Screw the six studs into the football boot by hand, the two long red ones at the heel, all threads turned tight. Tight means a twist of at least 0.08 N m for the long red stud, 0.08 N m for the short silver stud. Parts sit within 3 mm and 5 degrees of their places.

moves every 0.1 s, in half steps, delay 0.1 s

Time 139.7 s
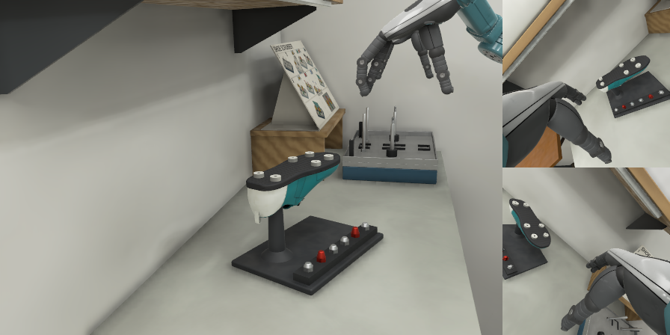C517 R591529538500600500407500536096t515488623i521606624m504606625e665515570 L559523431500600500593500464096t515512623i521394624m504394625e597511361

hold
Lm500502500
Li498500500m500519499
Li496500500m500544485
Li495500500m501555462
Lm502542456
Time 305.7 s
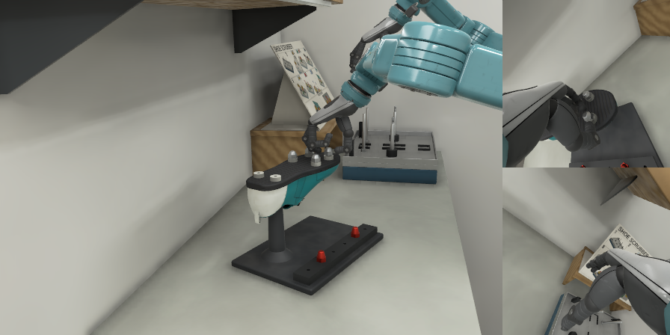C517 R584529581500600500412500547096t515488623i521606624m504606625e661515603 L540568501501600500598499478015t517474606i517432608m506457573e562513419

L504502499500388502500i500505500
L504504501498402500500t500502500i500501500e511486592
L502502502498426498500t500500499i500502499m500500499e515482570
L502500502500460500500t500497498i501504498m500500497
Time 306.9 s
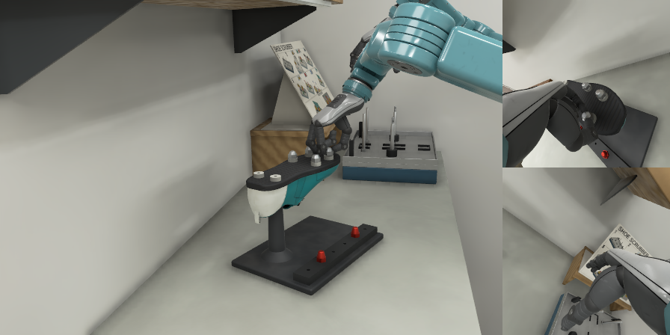C517 R584529581500600500412500547096t515488623i521606624m504606625e661515603 L540568501500600500594500534005t518468606i518439607m507457566e564507439

L496502501500616500500m500499498
L496502501500618500500e500530394
L496502501500614500500
L496502503500608500500m500499498
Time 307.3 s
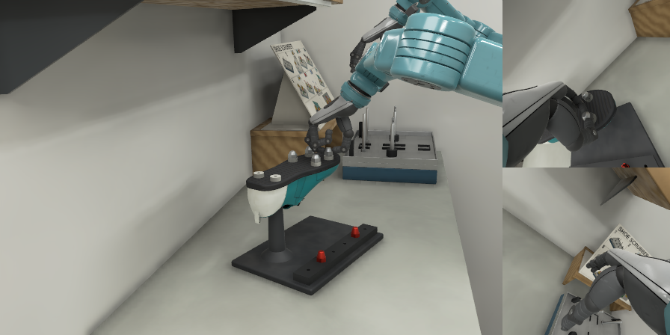C517 R584529581500600500412500547096t515488623i521606624m504606625e661515603 L540568501501600500589499455005t518468606i518439608m507456564e563511419

L496502503502602500500e503534451
L498502502502596500500
L498502502502592502500t500496498i501505498
L499502504502594502500t500499499i500502499e484558511
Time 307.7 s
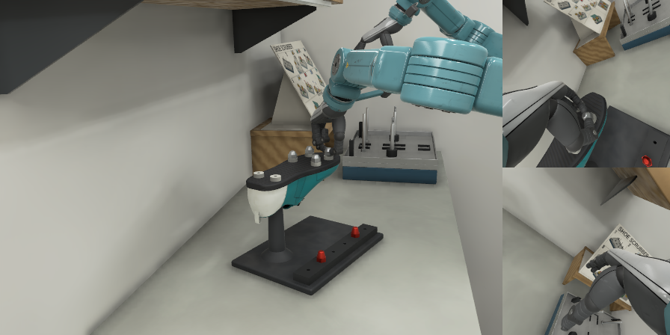C517 R584529581500600500412500547096t515488623i521606624m504606625e661515603 L540568501500600499538499408006t518468606i518439608m507455562e564517409

L499502504502598500500t500501500i500499500m500500501e476566537
L498502502502554500500
L498500500500478500500t500502500i500498500
L500498498498422500500t499503500i499497500
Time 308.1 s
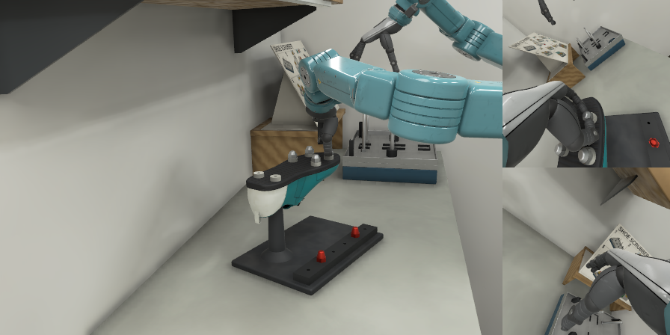C517 R584530581500600500412500547096t515488623i521606624m504606625e661515603 L539568502500600500493500400007t518469606i518438608m506455563e561528412

L502496498500404500500t499506501i499494500m500501501
L502498498502402500500t499504500m500501505
L502498500502400500500m500502507
Re500500500 L502498500500396500500m500501507e491484540
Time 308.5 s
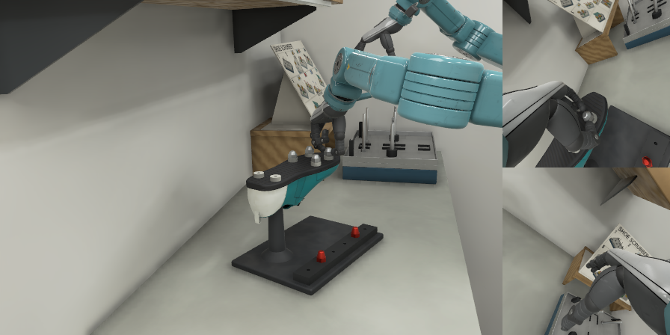C517 R584529581500600500412500547096t515488623i521606624m504606625e661515603 L540568501500600500556500417015t517474606i517433608m506456566e563522408

L500498500500390500500m500500506
L500502500500384500500i500501500m500499504
L502504500500382500500t501495500i501505500e494472599
L502504500500382500500
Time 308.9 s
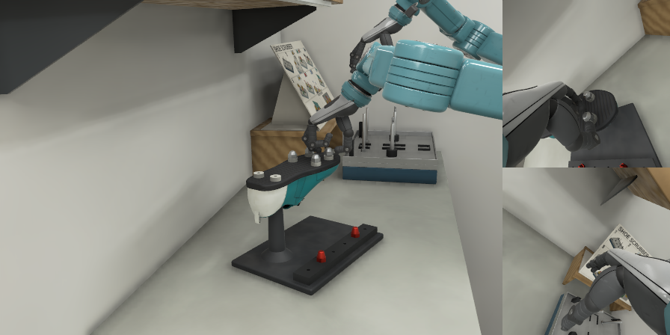C517 R584529581500600500412500547096t515488623i521606624m504606625e661515603 L540568501501600500598499481014t517474606i517433608m506457573e561518420

L504502499498390500500i501505500e509472602
L504504499498402500500t500501500i500502500e516470595
L500500500498452500500t500501499i500502499
L500500500500518500500t500498498i500504498m500500497
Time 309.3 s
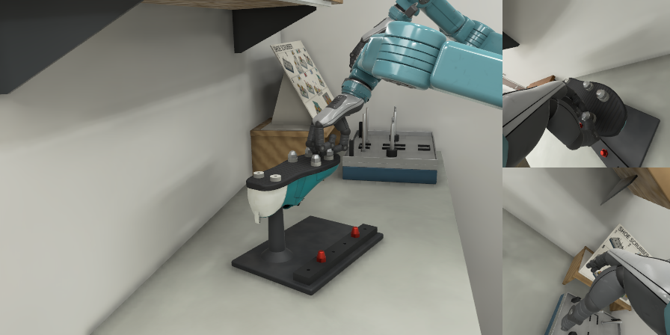C517 R584529581500600500412500547096t515488623i521606624m504606625e661515603 L540569501500600500586500551009t518471606i518438608m507456574e562513440

L498502498500572500500t500495498i501505497e497494440
L498500498500600500500i501505498m500500497
L498500500500614500500t500495499m500500497
L496500501500618498500m500500497
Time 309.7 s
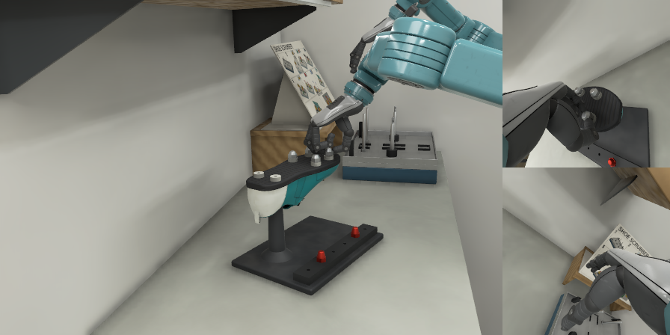C517 R584529581500600500412500547096t515488623i521606624m504606625e661515603 L540569501500600500600500502006t518469605i518439607m507456571e562512431

L496500501502616500500i501505499m500500497e507530407
L496500503502610500500m500500497
L498500502502606500500m500500497
L498502502502600500500
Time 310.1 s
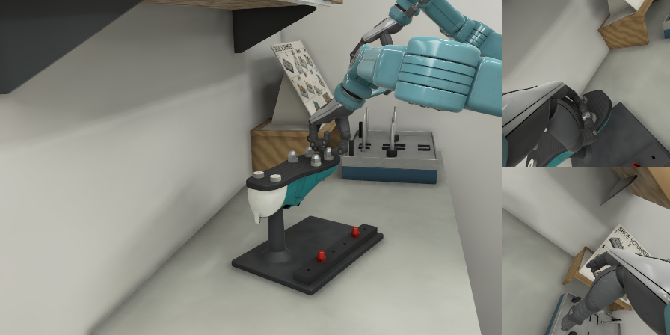C517 R584529581500600500412500547096t515488623i521606624m504606625e661515603 L540568501500600499570499429005t518468606i519439608m507456567e563517412

L498502502502596500500m500500498
L498502502500594500500t500499499i500502499m500500501
L499500504500588500500t500501500i500499500e487524529
L498500502500528502500t500502500
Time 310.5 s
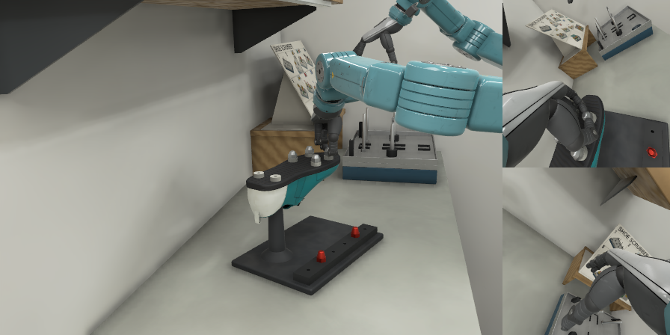C517 R584529581500600500412500547096t515488623i521606624m504606625e661515603 L540568501501600500510500400005t518468606i518439608m507456565e562525409

L498498500500456502500t500502500i500498500
L502496498500416500500t499503500i500497500
L502496498500406500500t499505501i499494500m500500501e511456496
L502498498500402500500t499504500m500500504e502472512
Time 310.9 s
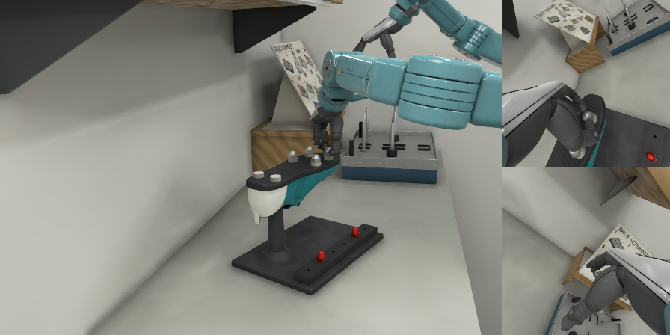C517 R584529581500600500412500547096t515488623i521606624m504606625e661515603 L540568501500600500538500407010t518471606i518436608m507456566e563522408

L502498500500396500500m500500506
L500500500500390500500m500500506
L500500500500386500500
L502502500500382500500t500495500i500505500m500500502
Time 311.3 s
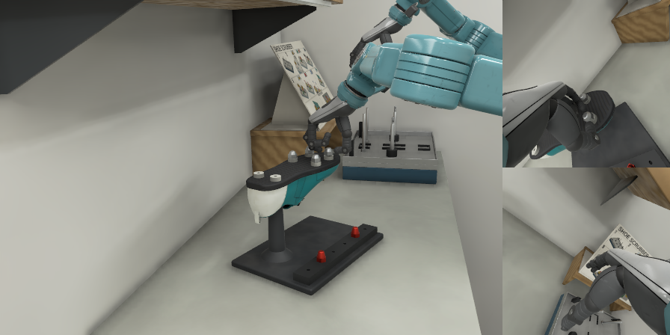C517 R584529581500600500412500547096t515488623i521606624m504606625e661515603 L540568501501600500591499458015t517474606i517432608m507456573e562517415

L502504500500382502500e497482604
L502504500498388500500i500505500
L504502499498402500500t501500500e511482593
L504502501498438500500t500500499i500501499
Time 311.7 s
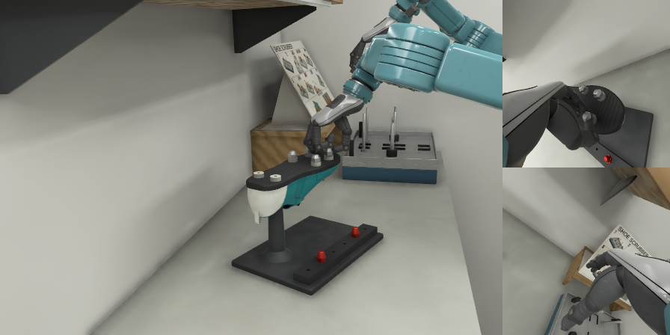C517 R584529581500600500412500547096t515488623i521606624m504606625e661515603 L540568501500600500593500536009t517471606i518437608m507456574e562513435

L500500500500500500500t501497499i501504498m500500497
L498502498500558498500t500495498i501506497
L498500498500594498500m500500497
L498500500500610500500t500495498i501505498m500500497e497510397
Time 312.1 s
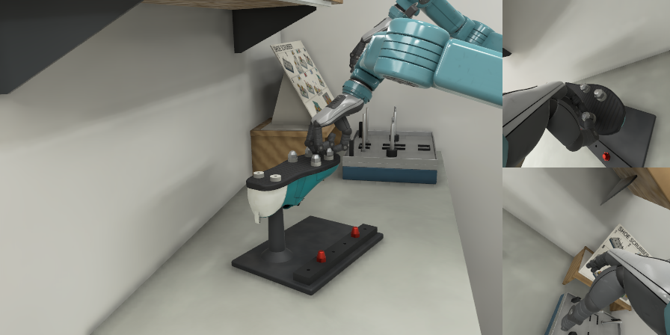C517 R584529581500600500412500547096t515488623i521606624m504606625e661515603 L540569501500600500596500527006t518469606i518440607m507456571e562512437

L498500500500618500500i501505499m500500497
L498500500502618500500m500500497e506528401
L496502501502614500500m500500497
L496502503502608500500m500500497
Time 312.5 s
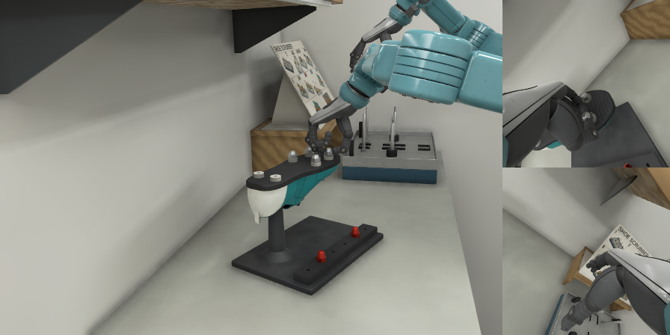C517 R584529581500600500412500547096t515488623i521606624m504606625e661515603 L540568501500600499586499449005t518468606i518439608m507456568e562515417

L498502502502602500500
L496502503502596500500t500496498m500500497e499524484
L496502503500596500500t500498499i500503499m500500499
L496502503500596500500t500501500i500501500m500500501
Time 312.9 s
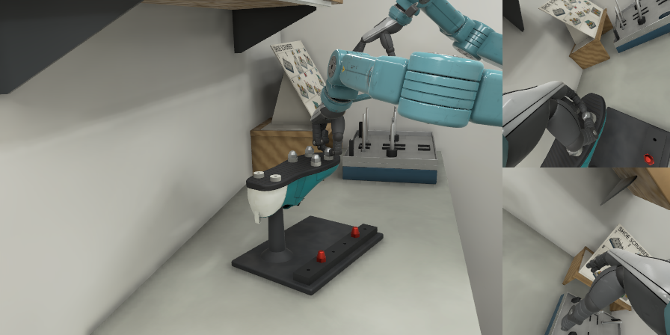C517 R584529581500600500412500547096t515488623i521606624m504606625e661515603 L540568501500600499531499405005t518468606i518439608m507456564e563522408

L498500502502550500500i500499500m500500502
L498498500502474500500t499502500i500498500
L500496498500422500500t499503500i500497499
L502496498502408500500t499504501i500496500
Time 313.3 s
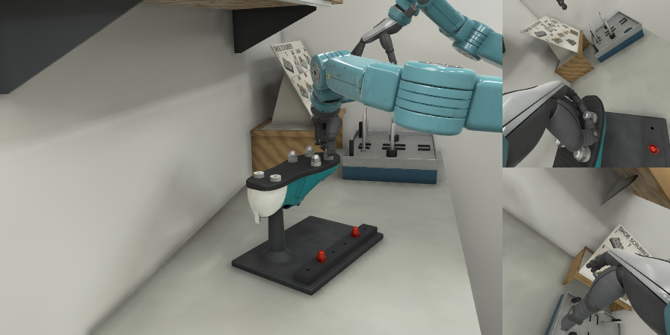C517 R584529581500600500412500547096t515488623i521606624m504606625e661515603 L539568501500600499518499402008t518470606i518438608m507456566e562525410

L502498500502406500500t499504500i499495500m500500504
L500500500500398500500m500500506
L500498500500390500500i499497500m500500506
L502500500500386500500m500500504
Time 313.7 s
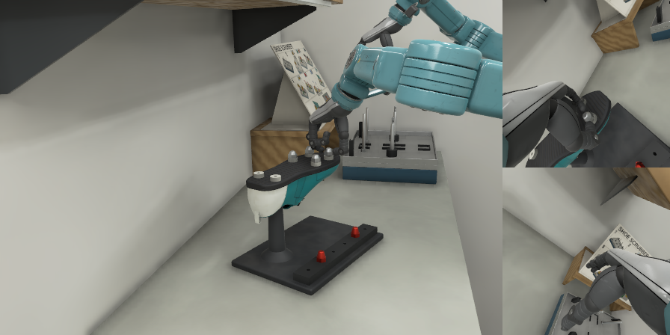C517 R584529581500600500412500547096t515488623i521606624m504606625e661515603 L540568501500600499577499436014t517474606i517433608m507456570e563518411

L502502500500384500500t500497500i500503500m499500503
L502504500500382500500t501495500i501505500
L502504500500384500500m500500501
L504504501498398500500i501505500e510482596
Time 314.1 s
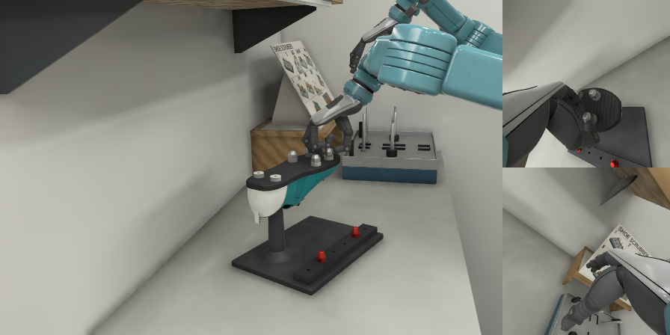C517 R584529581500600500412500547096t515488623i521606624m504606625e661515603 L540568501500600500599500513010t517471606i518435608m506457574e561514428

L504502501498416500500t500501499i500501499e519468582
L502500500500450500500t500499499i500502499m500500498
L500500500500480500500t500496498i500505498m500500497
Lt501495498i501505498m500500497
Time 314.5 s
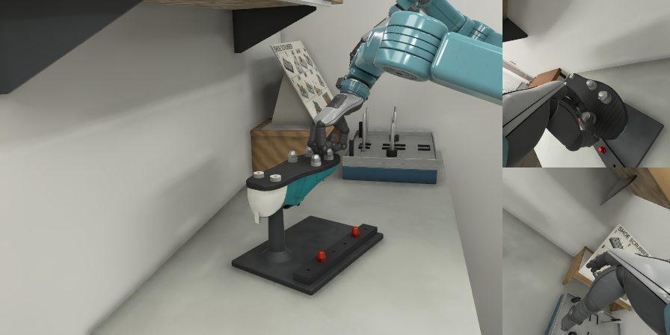C517 R584529581500600500412500547096t515488623i521606624m504606625e661515603 L540568501500600500581500558008t517470606i518438607m506457573e564509443

Lt501495499i501505499m500500497
Lt501495499m500500497
L500500500500518500500i501505498m500500497
L498502500500548500500t501495498i501506498m500500497e497494460
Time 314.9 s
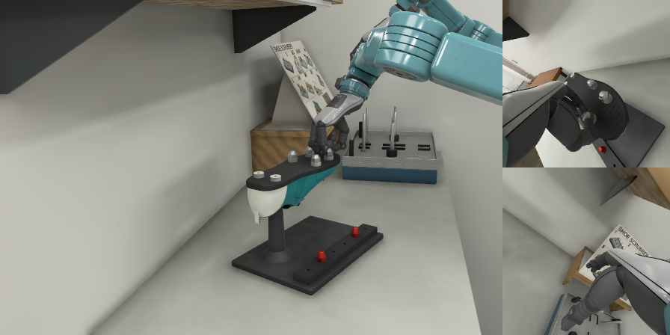C517 R584529581500600500412500547096t515488623i521606624m504606625e661515603 L540568501500600500581500558005t518468606i518440607m507456569e564510444

L498502500500578498500t500495498m500500497
L496502501500600498500e496500411
L496502501502612500500m500500497
L496502501502618500500
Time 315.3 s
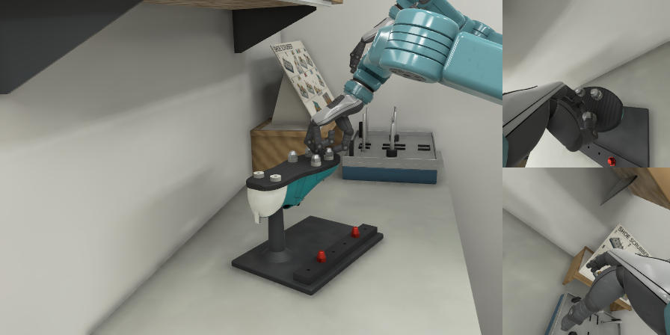C517 R584529581500600500412500547096t515488623i521606624m504606625e661515603 L540568501500600500600500504005t518468606i518440608m507456566e563509432

L498502502500616500500e502536404
L498504502500612500500m500499498
L498502502500606500500e506530444
L498502502502600500500
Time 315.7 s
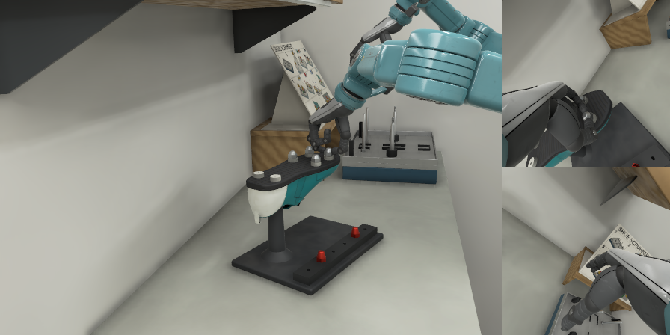C517 R584529581500600500412500547096t515488623i521606624m504606625e661515603 L540568501500600499572499430005t518468606i518440608m507456563e563515413

L498502502502596500500t500496498i500505498
L499502504500596500500t500498499i500502499e485556509
L499502504500596500500t500501500i500499500e479566530
L498502502502550500500
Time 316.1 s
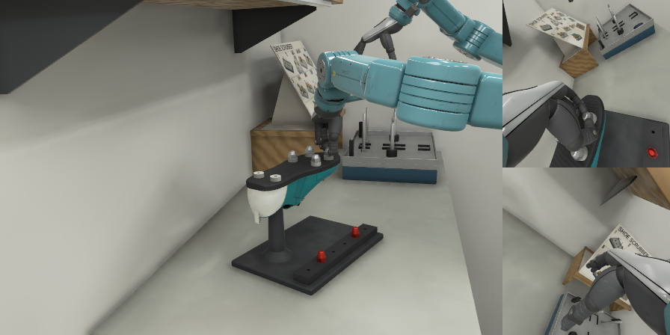C517 R584529581500600500412500547096t515488623i521606624m504606625e661515603 L540568502500600499511499401006t518468607i518440608m507455562e562523409

L498500500502476500500t499502500i500498500
L500498498500422500500t499503500i500497500
L502496498500404500500t499505500i500495500m500500501
L502498498500400500500t499505500i499494500m500501505
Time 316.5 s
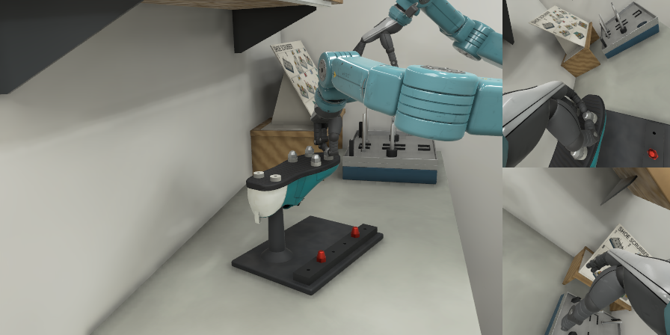C517 R584529581500600500412500547096t515488623i521606624m504606625e661515603 L539568501500600500530500405010t517471607i518437608m507455562e562526409

L502498500500394498500t500503500i499496500m500501508e495482529
L502498500500386500500m500501509
L500500500500382500500
L500502500500382502500t500497500i500503500m500500504e491472591
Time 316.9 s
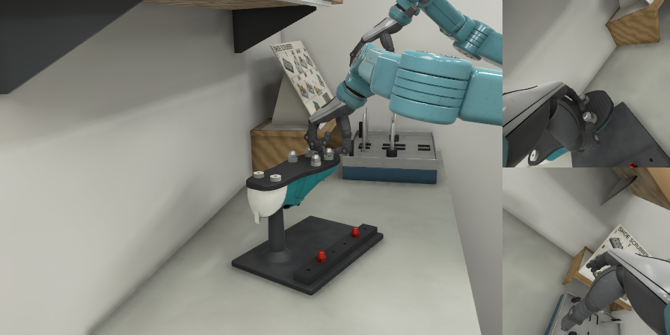C517 R584529581500600500412500547096t515488623i521606624m504606625e661515603 L540568501501600499588499453015t517475607i517432608m507457571e561521414

L502504500500382500500t501495500i501505500
Re500500500 L504504499500384500500i501505500e504474607
Re500502500 L504504501498398500500i500505500e514462597
L502500502498422500500t500498500i500504500e523452577
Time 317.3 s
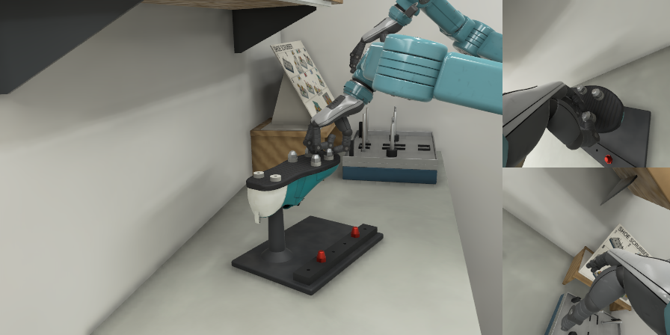C517 R584529581500600500412500547096t515488623i521606624m504606625e661514603 L540569501500600501595499532009t518471607i518437608m507457574e560517433

L500498500500482500500t500498500e518456521
L500498498500542500500t500497500i500500499
L499500496500586500500t500501499i501502499
L498500498500608500500t500499498i501504498m500500499
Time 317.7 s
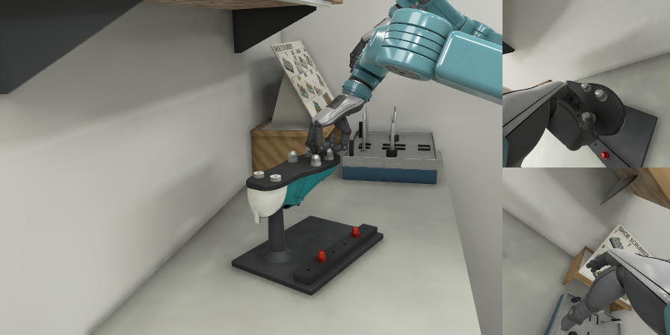C517 R584529581500600500412500547096t515488623i521606624m504606625e661515603 L540569501500600500594500533006t518469607i518438608m507457574e564509439

L496500501500616500500t499497498i501506498m500500497
L498500502500618500500t500495498i501506497
L498500502502614500500t500495498i501506497m500500497
L498500502502610500500t501495498i501507497m500500497e507532431
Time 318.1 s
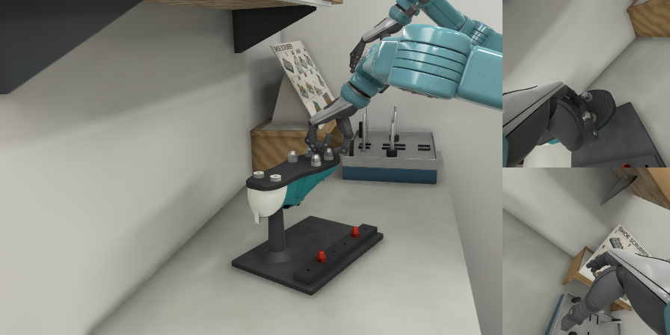C517 R584529581500600500412500547096t515488623i521606624m504606625e661515603 L540569501500600499588500453005t518469606i518439608m507457571e562514419

L498500502502602500500m500500497
L498500502500598500500m500500497
L498500502500596500500t500497498i501504498m500500499
L498500502500596502500t500499500i500501500m500500501
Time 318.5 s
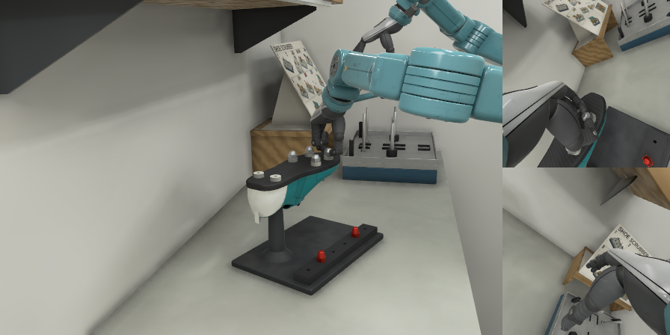C517 R584529581500600500412500547096t515488623i521606624m504606625e661515603 L540569501501600499535499406005t518468607i518440608m507457567e563520408

L498500502502568502500t499501500i500499500m500500502
L498498500500498500500t499502500i500498500
L500498500498436500500t499503500i500498499e511468482
L502496498500410500500t500503501i500497500
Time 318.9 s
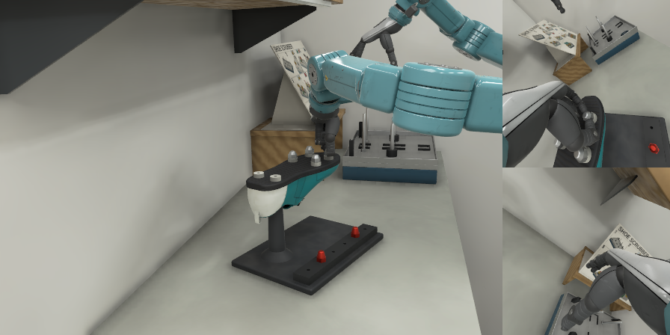C517 R584529581500600500412500547096t515488623i521606624m504606625e661515603 L539568502500600500513500401008t518470607i518438608m507457569e562525410

L502496498500406500500t499505500i499494499m500500502
L500498498500402500500t500503499i499495500m500500503
L502500500500396500500m500500504e494476544
L502500500500390500500
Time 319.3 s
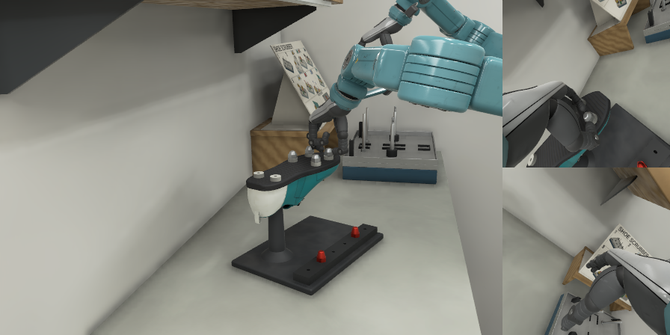C517 R584529581500600500412500547096t515488623i521606624m504606625e661515603 L540568501501600499572499431015t517475607i517433608m507457571e563517410

L500502500500386500500t500499500i500501500m500500502
L500502500500384500500t500495500i500505500
L504504499500382500500e502478608
L506504499498392500500t500496500i500505500
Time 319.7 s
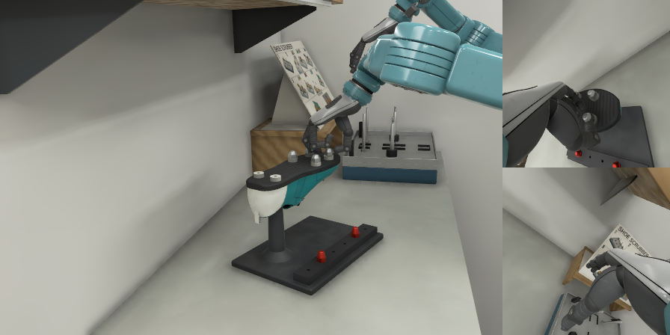C517 R584529581500600500412500547096t515488623i521606624m504606625e661515603 L540568501501600501600499505011t517472606i517435608m507457574e562513426

L504502501498408500500t500501500i500501500e510490586
L502502502498456500500t500500499i500502499m500500499
L500500500498520500500t501497499i501504498m500500497
L498500498500572500500t501495498i501506497
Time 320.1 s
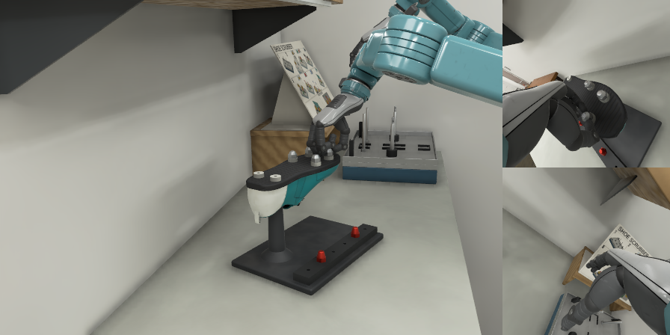C517 R584529581500600500412500547096t515488623i521606624m504606625e661515603 L540569501500600500587500550009t517471606i518438608m507457573e563511442

L498500498502602500500i501505498m500500497e495504407
L498500500500614500500t500496499m500500497
L498500502500616500500t500495498i501505498m500500497e502522394
L496500503500614498500m500500497
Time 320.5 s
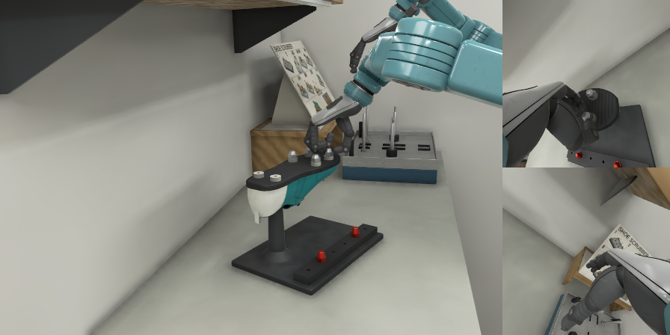C517 R584529581500600500412500547096t515488623i521606624m504606625e662515603 L540569501500600499598500480006t518469606i518439607m507457569e562512426

L496500503500610500500m500500497
L496500503502606500500m500500497
L496500503502600500500e502530465
L496500503502596500500t501497498i501504498m500500498
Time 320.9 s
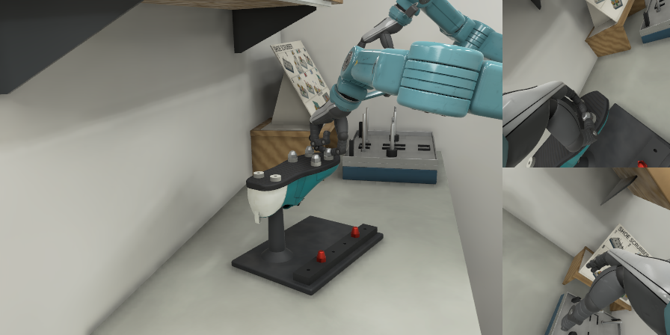C517 R584529581500600500412500547096t515488623i521606624m504606625e662515603 L540569501500600499556499417005t518469606i518439607m507457566e563519410

L499500504502594500500t500499499i500502499m500500501
L499500504502588498500t499500500i500499500
L498500502500528498500t499502500
L500498500500456498500t499503500i500498500e508476486
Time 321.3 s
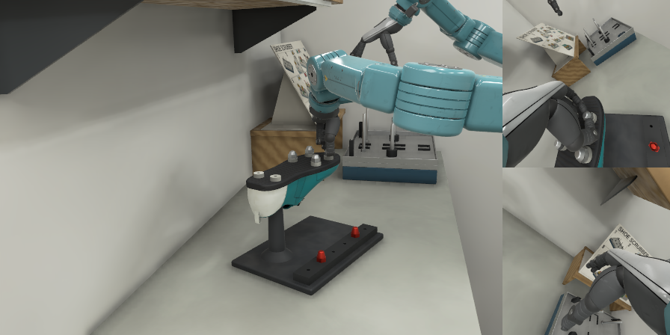C517 R584529581500600500412500547096t515488623i521606624m504606625e662514603 L539568502500600500498500400006t518469607i518439607m507457566e562525410

L502496500500414498500t499503501i500497500
L502496498500406500500t499504500i499494500m500500501
L502498498500404500500m500500504
L502500500500398500500m500500506e496478531
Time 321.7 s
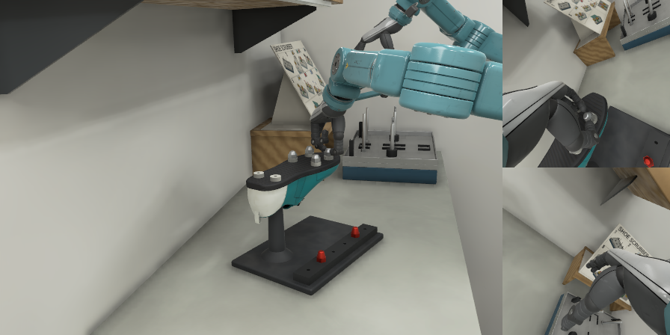C517 R584529581500600500412500547096t515488623i521606624m504606625e661515603 L540568501500600499553499415012t517473607i518434607m507457567e563519408

L500500500500392500500m500500506
L500500500500388500500
L502502500500384500500t501496500i500504500m499499502
L502504500500382500500t501495500e500476606
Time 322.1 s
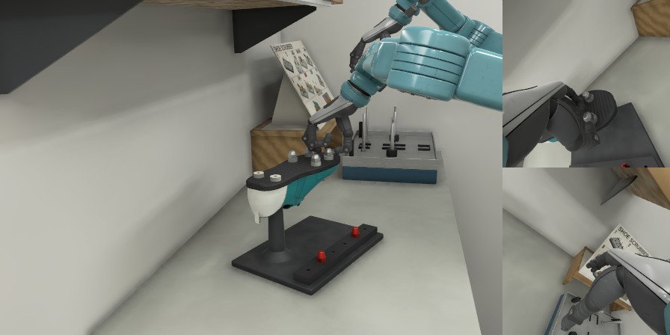C517 R584529581500600500412500547096t515488623i521606624m504606625e661515603 L540568501501600500597499476015t517474606i517432607m507457573e562514419

L502504500500386500500i501505500m500500501
L504502501498400500500t500499500i500505500e512482597
L504502501498424500500t500501499i500501499e518474576
L502500500498458500500t500498499i500503499m500500498
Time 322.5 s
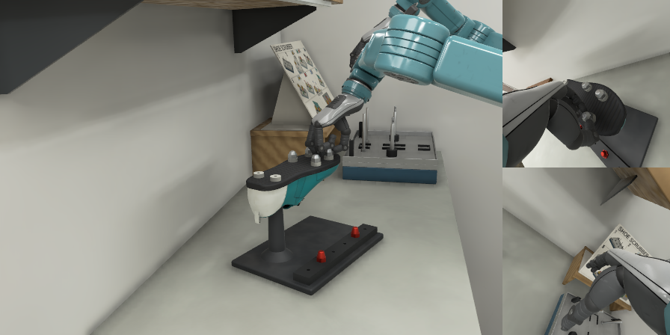C517 R584530581500600500412500547096t515488623i521606624m504606625e661515603 L540569501500600500587500549008t517470607i518438608m506457574e563511439

Lt501495498i501504498m500500497
L500500500500498500500i501505498m500500497
Lt501495499i501505499m500500497
Lm500500497
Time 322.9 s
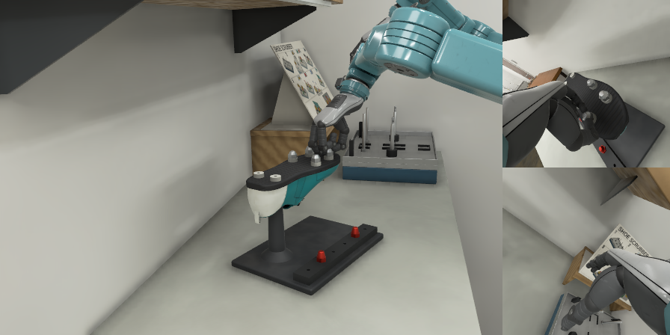C517 R584529581500600500412500547096t515488623i521606624m504606625e661515603 L541568501500600500581500559005t518468606i518439607m507457571e565508444

L498500500500522500500m500500497
L498502500500554500500t501495498i501506498m500500497e498490456
L496502501500584500500m500500497
L496502501500604498500
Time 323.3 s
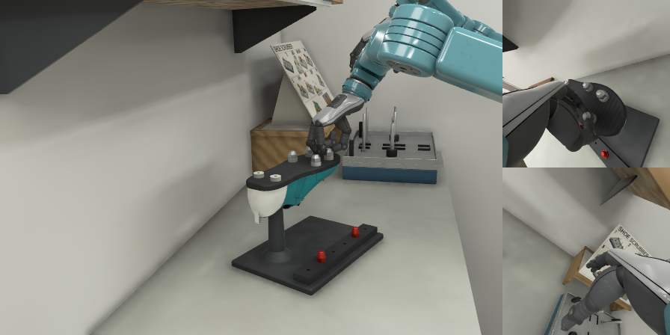C517 R584529581500600500412500547096t515488623i521606624m504606625e661515603 L540568501500600500593501537005t518468606i518440608m507457568e564507440

L496504501500614498500i501506497m500500497e494522391
L496504503500616500500
L496504503500614500500e503532410
L496502503500610498500m500499498
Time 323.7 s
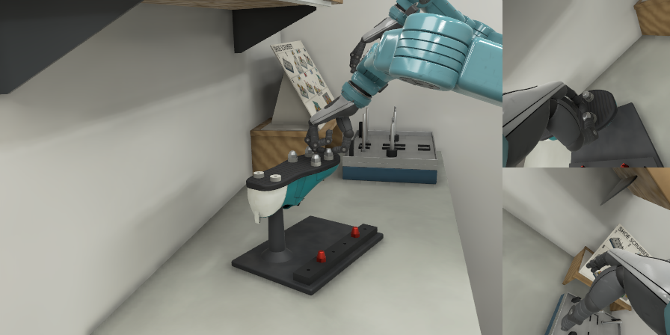C517 R584529581500600500412500547096t515488623i521606624m504606625e661515603 L540568501500600499591500459005t518468606i518440608m507457564e563511420

L498502502502604498500
L498502502502596500500
L499502504502592500500t500496498i501505498
L499502504500594500500t500498499i500502499
